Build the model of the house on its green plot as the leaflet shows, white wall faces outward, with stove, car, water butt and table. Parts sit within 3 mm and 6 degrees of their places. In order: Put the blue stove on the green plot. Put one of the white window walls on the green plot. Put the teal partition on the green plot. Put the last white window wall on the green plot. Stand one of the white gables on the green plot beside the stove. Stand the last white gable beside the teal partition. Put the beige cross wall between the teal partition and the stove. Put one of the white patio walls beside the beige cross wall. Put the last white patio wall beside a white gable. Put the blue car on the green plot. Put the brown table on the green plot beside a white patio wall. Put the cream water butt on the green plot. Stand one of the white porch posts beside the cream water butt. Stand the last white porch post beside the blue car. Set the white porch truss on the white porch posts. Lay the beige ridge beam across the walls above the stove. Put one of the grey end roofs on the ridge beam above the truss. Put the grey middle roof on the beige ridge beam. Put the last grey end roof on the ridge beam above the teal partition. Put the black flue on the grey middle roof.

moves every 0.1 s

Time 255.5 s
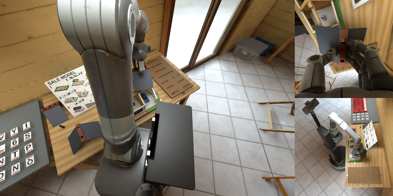C557 R490638396498600508474492596016t500476675i530515678m500515678r470515678e483529301 E420557

R520517464499480500500
R517525468500482500500
R513533476500486500500
R509537484500491500500
R505531492500496500500
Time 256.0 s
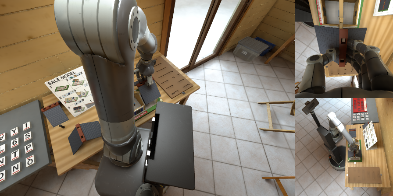C557 R499655380495600508446491584016t500476675i530515678m500515678r470515678e485527296 E420557

R502521497
R500512499
R499507499
hold
R500500500
hold
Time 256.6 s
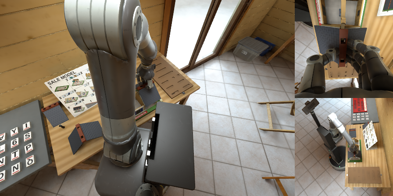C557 R499661379495600508446491584016t500476675i530515678m500515678r470515678e486529300 E420557

hold
R500503500499499500500
R500506500
R500507501
R500507500
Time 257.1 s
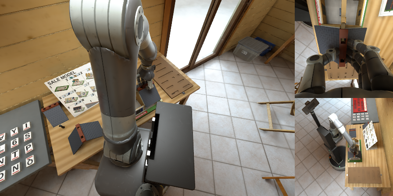C557 R499663380495600507445492583016t500476675i530515678m500515678r470515678e486529302 E420557

R500507499
R500508500
R500507500
R500506500
hold
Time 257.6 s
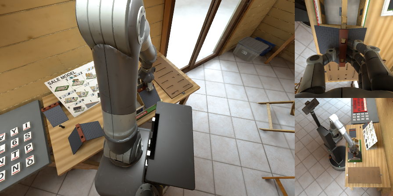C557 R499667380495600507445492583016t500476675i530515678m500515678r470515678e487530305 E420557

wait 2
Rt500513495i500492497m500494497r500492497
Rt500501500i500499500m500499500r500499500
R500499500t500498500i500502500m500502500r500502500
Rt500497500i500503500m500503500r500503500
Rt500497500i500504500m500504500r500504500
Rt500493500i500511500m500511500r500511500
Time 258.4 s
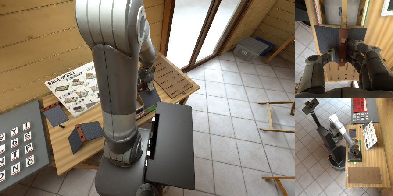C557 R499667380495600507445492583022t500473676i530518678m500518678r470518678e487530305 E420557

Rt500493500
Rt500497500
R500499500t500499500i500505500m500505500r500505500
R500492500t500499500i500505500m500505500r500505500
R500481500
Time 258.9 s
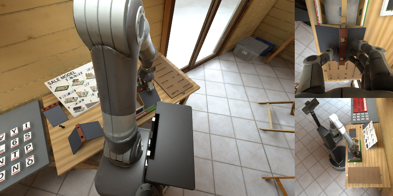C557 R499664380495600507445492583040t500467676i530530678m500531678r470530678e487530304 E420557

R500465499
R498453499t500499500
R489450498
R476454496
R458469493
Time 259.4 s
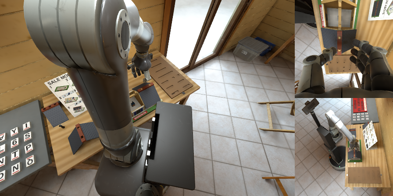C557 R491640379496600508445491583043t500466676i530532678m500532678r470532678e482526288 E420557

R445485490
R439495489
R438499489
R438500489
R438500489
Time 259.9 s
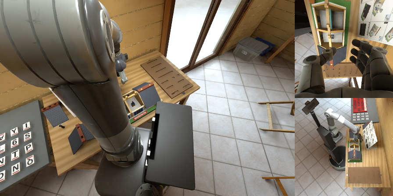C557 R457638373496600507445492583043t500466676i530532678m500532678r470532678e477525281 E420557

R438500489
R439500489
R439500489
R439500489
R439501489
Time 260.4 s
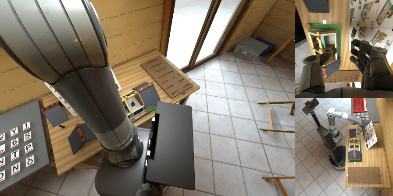C557 R423638367496600507445492583043t500466676i530532678m500532678r470532678e473525286 E420557

R439500490
R439500490e487506524
R439500489
R439500489
R438500489
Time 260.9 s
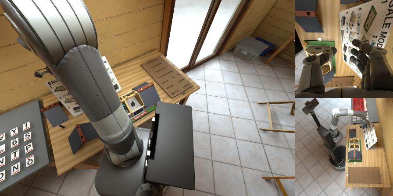C557 R388638361496600507445492583043t500466676i530532678m500532678r470532678e464529299 E420557

R438500489
R439500489
R439500489
R439500489e464521520
R439502489e462524518
